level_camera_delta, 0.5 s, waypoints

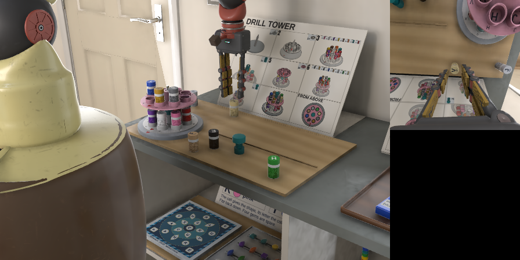R 92 459 1347, 0 100 0, -78 0 63, 36. Base. Camera 550, -2 40 92, 100 5 0

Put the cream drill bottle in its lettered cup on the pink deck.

R501531501500500500500
